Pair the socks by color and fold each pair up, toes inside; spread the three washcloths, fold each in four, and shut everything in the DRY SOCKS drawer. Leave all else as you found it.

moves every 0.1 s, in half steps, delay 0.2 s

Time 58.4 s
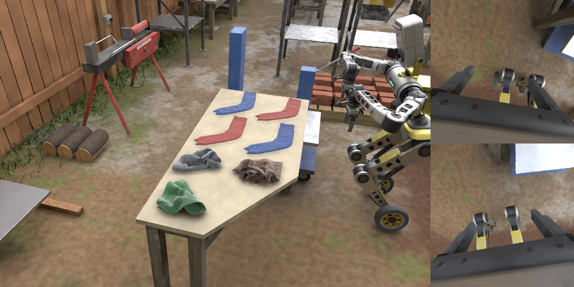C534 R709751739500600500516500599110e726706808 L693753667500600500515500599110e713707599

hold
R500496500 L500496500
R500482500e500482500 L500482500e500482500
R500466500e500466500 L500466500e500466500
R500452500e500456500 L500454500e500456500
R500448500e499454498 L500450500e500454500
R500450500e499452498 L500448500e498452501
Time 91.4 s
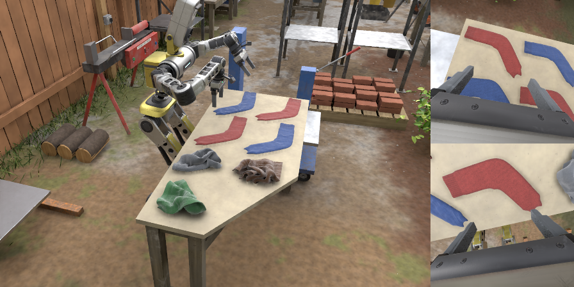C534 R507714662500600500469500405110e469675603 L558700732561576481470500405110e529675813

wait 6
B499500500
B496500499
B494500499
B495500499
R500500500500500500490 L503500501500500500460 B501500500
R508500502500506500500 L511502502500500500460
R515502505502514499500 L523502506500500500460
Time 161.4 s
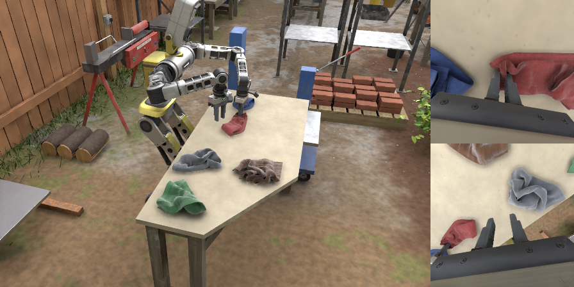C534 R509710608500600500427500431030e440670595 L543761707497599490462489408011e539692783

L498506501501500502497
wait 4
L498508501500500500504
hold
hold
hold
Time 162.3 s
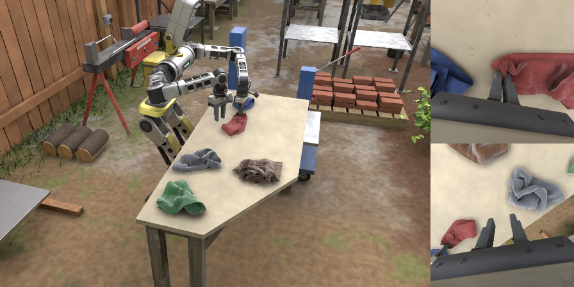C534 R509710608500600500428500431030e440670595 L543761707496599490462489408006e539692783

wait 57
L499498498503500501500
L499488496506500498500
L500476488508500497500
L498464482508500497500e505474471
L496462479508500497500e505468471
Re498496501 L495466477508498497500e502474467
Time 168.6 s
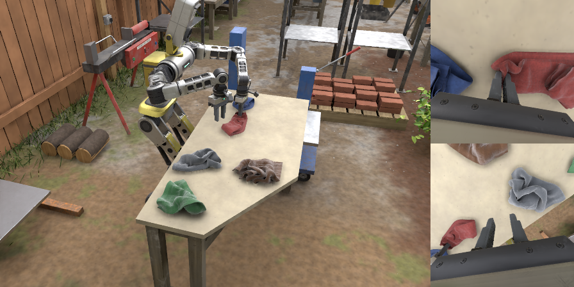C534 R509710608500600500427500431030e440670595 L543758706497600493462492408005e539691781

L494468476508498497500
L491468472508498497500
L489472469508500497500
L491474468508500497500
L490476466508498497500
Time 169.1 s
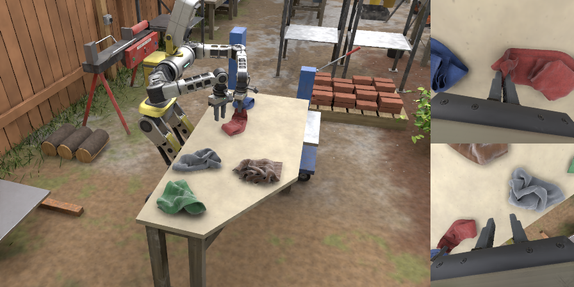C534 R509709608500600500428500431030e440670595 L541749700500600500463500407005e540684771

L490478466508500497500
L490480463508500497500
L489482462508500497500
L488488463508500497500
L488494463508500497500
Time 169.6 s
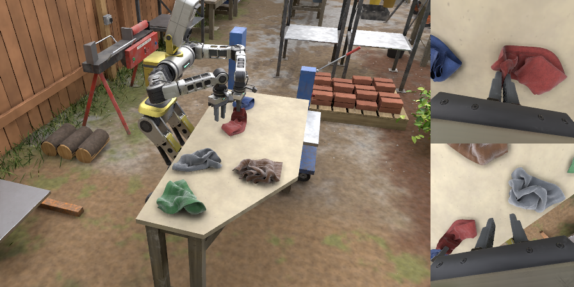C534 R509710608500600500428500431030e440670595 L538742690502600508463508407005e538681758

L488502463507500496500
L486506461507500496500
L485510462508500497500
L485514462506500498500
L483516463506502498500
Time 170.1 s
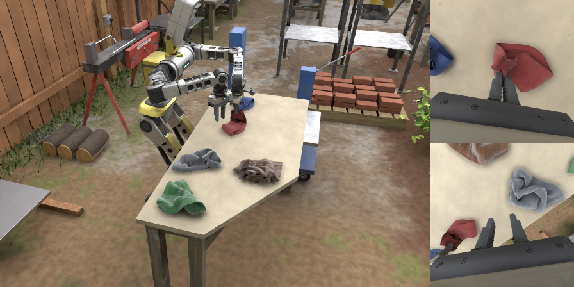C534 R509710608500600500428500431030e440670595 L535741680505599515464515408005e534680744

L484518465506502498500e471502452
L484520468506502498500e472508456
L485524469505502497500e472514461
L484528472503502498500
L487530473503502501500
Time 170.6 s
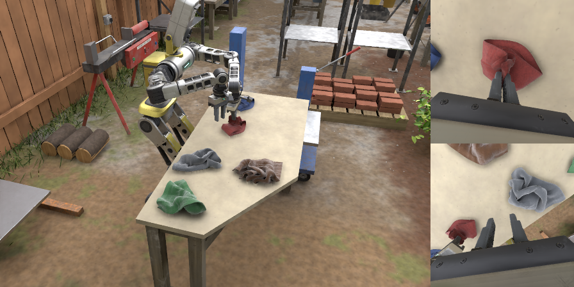C534 R509710608500600500427500431030e440670595 L531746671506598521463522410005e527682731

L490526478
L495520484
hold
L499504498
L500500500
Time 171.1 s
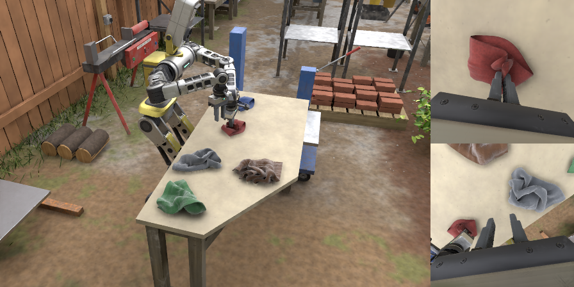C534 R509710608500600500428500431030e440670595 L527752664507597523462524411005e520687723

hold
hold
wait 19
L500500500502500499525
hold
hold
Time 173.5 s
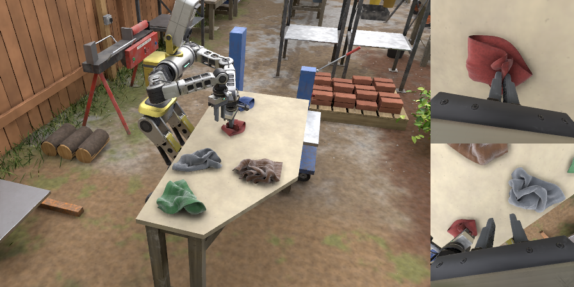C534 R509710608500600500428500431030e440670595 L527753664507597523462524410005e520687723

hold
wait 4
L500490493494500502500
L500480488489500502500
L500468488484500505500
L500460493481500508500
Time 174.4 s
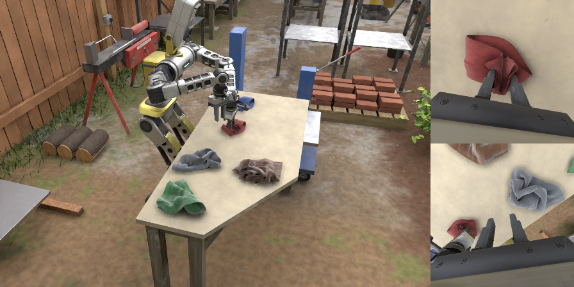C534 R509710608500600500428500431030e440670595 L527752663507597522462523410030e520687723

L501460504480500506500
L502464518482500505500
L504480528486500504500
L507494536491500504500e531494551
L507502533495500503500e523496547
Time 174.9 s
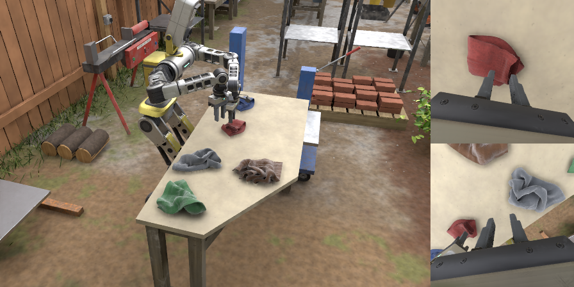C534 R509710608500600500428500431030e440670595 L527743663502600506461506408030e528683732

L507504529497500502500e516496532
L503504515e509502521
Le503502508
hold
L500500500
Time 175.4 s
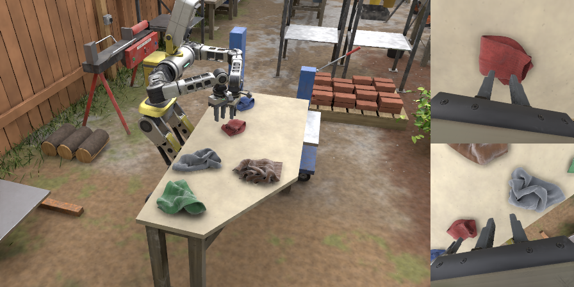C534 R509710608500600500427500431030e440670595 L529742671500600500461500408030e533682743

hold
L500502500500498500510
L502512499
L504526495
L506538491
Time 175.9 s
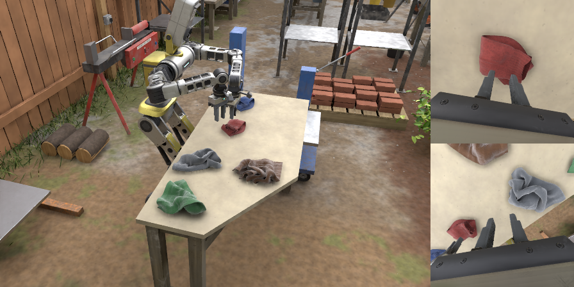C534 R509710608500600500428500431030e440669595 L529742671500600500462500408038e533682743

L506544491
L504542495
L502536499
L502528499
L500526500
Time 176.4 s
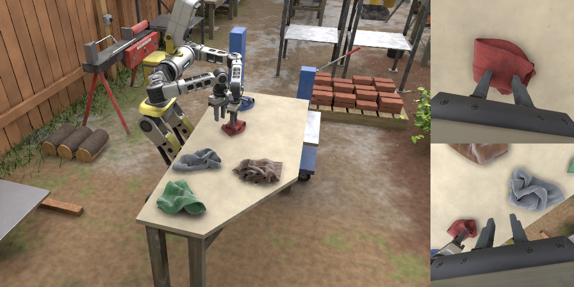C534 R509710608500600500427500431030e440669595 L530752669500600500462500407040e532688741

L500522500
L500518500
L500512500
hold
hold
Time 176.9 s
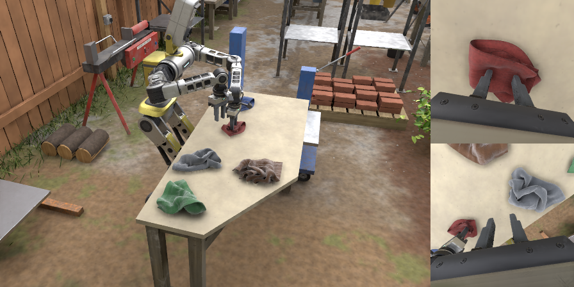C534 R509710608500600500427500431030e440669595 L530758669500600500462500407040e532691740

hold
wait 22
R494504494500500500517 L514506500
R486508490500502500500 L531506499
R478514485 L549506499e499498498
R474518481500504500500 L562504503e499496496
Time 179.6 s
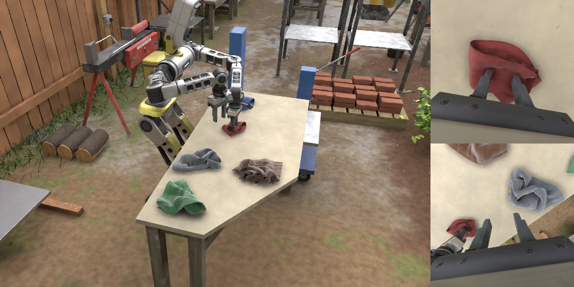C534 R508710607500600500427500431047e439670595 L532758669500600500462500408040e532691740

R469520478500504500500 L567504507
R467520476500504500500 L564504511
R467520476500504500500 L560504515
R466520474 L560504518
R464520474499504503500 L556506520
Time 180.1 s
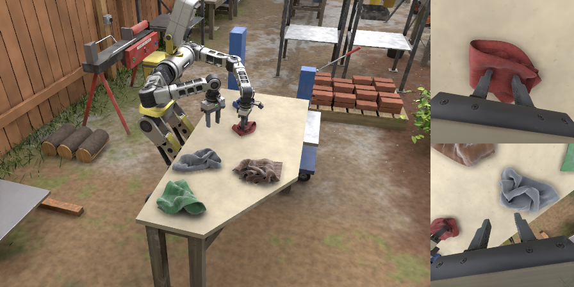C534 R500715602501600500425501434047e431674594 L547758670500600500462500407040e531691740

R463522472499504503500 L554506524
R463522469500504500500 L554504532
R462524468500506500500 L554504539
R459524467500506500500 L553506544
R460524469500504500500 L551506548
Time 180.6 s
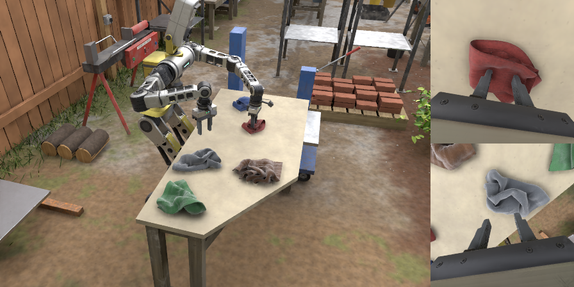C534 R490720594500600500423500437047e421679594 L561758677500600500462500408040e532692741

R461524470500504500500 L546504551
R463522472500504500500 L541504552e512494537
R464520474500504500500 L537506552e512494537
R466520477498504501500 L533504555
R468520480498504501500 L530506557
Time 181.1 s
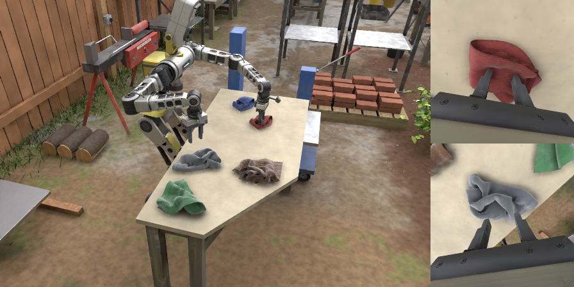C534 R479727586500600500420500440047e410684596 L573758689500600500462500407040e535692749

R470518484500504500500 L529506560
R470518484500504500500 L527506559
R470518484500504500500 L526504562
R473518484500504500500 L524504563
R475518488 L522506562
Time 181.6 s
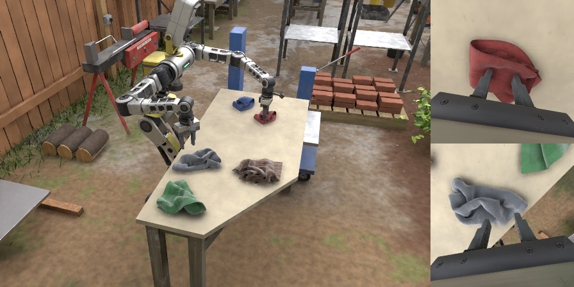C534 R471732581500600500418500443047e402687599 L580758703500600500462500408040e538691760

R476518489500502500500 L521506561e504494543
R477518491500504500500e487514509 L519504562
R479516490 L520504563
R480516492498502501500 L519506562
R478516493501504502500 L517506563
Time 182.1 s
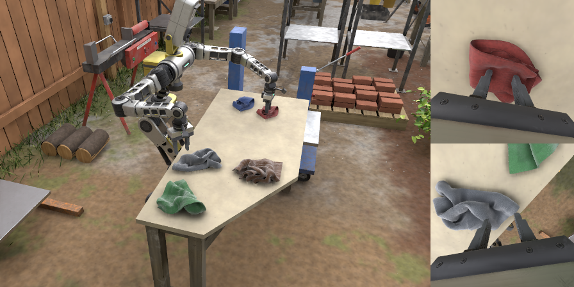C534 R464737578501600500416501446047e397690602 L586758719500600500462500407040e540690772

R481516493 L516506561
R487514494500502500500 L512506552
R492510495 L508506538
L505506523
hold
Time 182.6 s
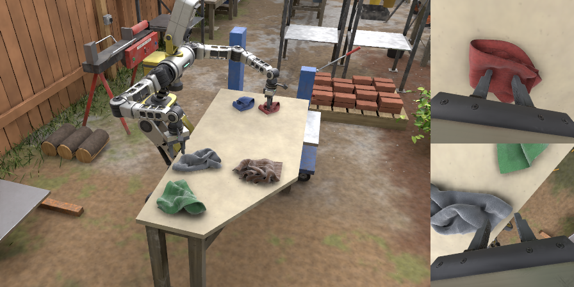C534 R459741576500600500415500447047e393691604 L590758733500600500462500407040e539690782

R500500500
hold
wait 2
R498510501500494500500 L499492503
R496522498500486500500 L499478503
R493534497500478500500 L499460503
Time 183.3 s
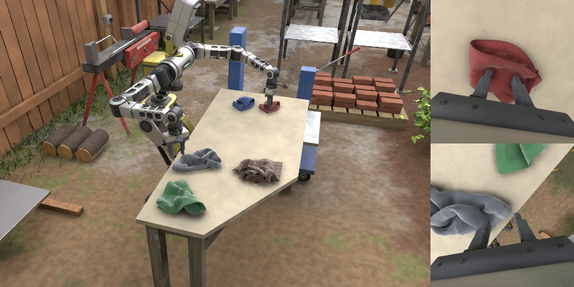C534 R459741576500600500415500447047e393691604 L590758735500600500462500408040e539690784

R492540495500474500500 L500446500500502500500e500470507
R493540497500478500500 L500442500497510499500e499466510
R495534496500486500500 L497446502494518499500
R496528498 L492448505492524498500
R497524499 L487450509492526498500
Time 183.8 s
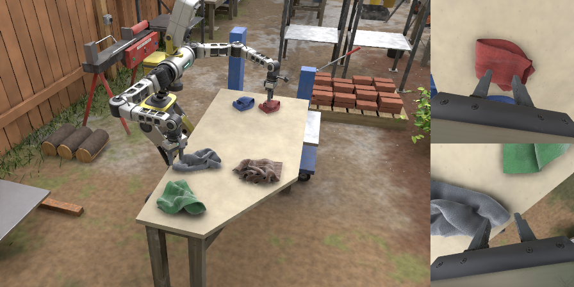C534 R458751575500600500427500432047e392692605 L590746735501600499458499409040e539685786

R497522499 L483452511492528498500
R497520499 L482458512492530498500
R498518501 L482462512492530498500
R500516500 L483468511491528497500
R502514499 L483472511491528497500
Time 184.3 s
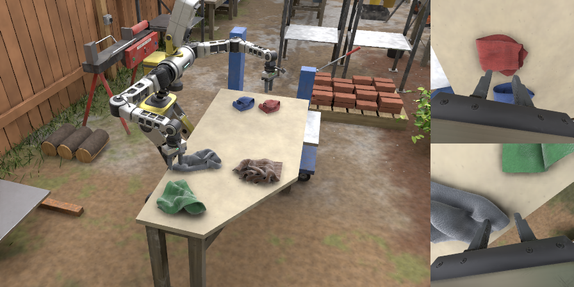C534 R457757575500600500428500431047e392691605 L586733738501600491436494424040e537680795

R500514500e498504501 L483474511491530497500
R500514500e498504501 L480476510492530495500
R500510500e498502501 L479480509492528495500
R500508500e500500500 L484486508493522497500
R500510500 L487492506496516498500
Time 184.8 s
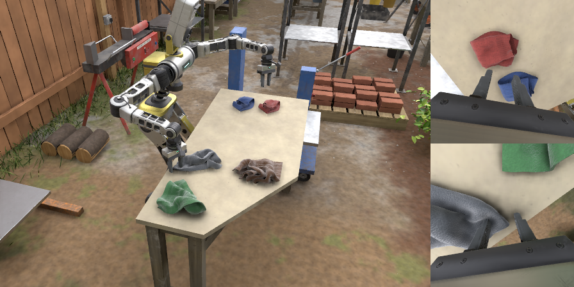C534 R457760575500600500427500431047e392691604 L581726741502598482417491444040e533679803

L492498503497508499500
hold
L502500499500500500500
hold
hold
hold
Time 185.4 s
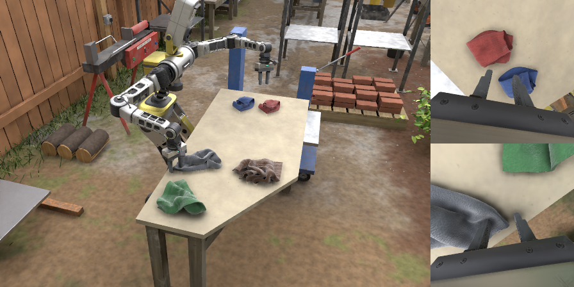C534 R457760575501600500428501431047e393691604 L579724742501598479412491453040e532679807

R500508500498500501494
hold
hold
R497508499499500503494
hold
R496508498499500503494
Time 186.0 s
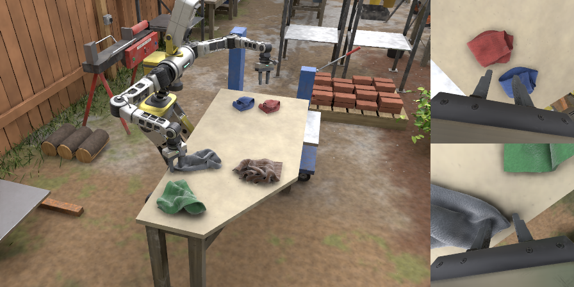C534 R457760575501600500428501431036e392692604 L579724742501598479412491453040e532679807

hold
R496508498499502503494
hold
R494508499499500503494
hold
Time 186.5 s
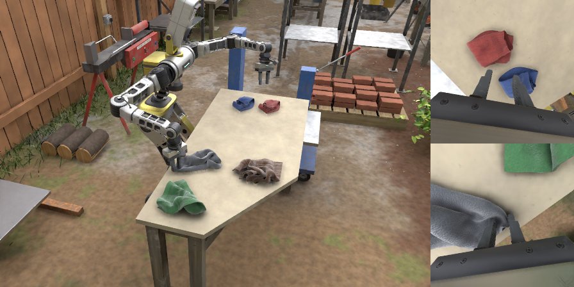C534 R457760575501600500428501431024e393691604 L579724742501598479412491453040e532679807

R494508499501500502494
hold
R496508501499500503495
hold
R497508499499500503497
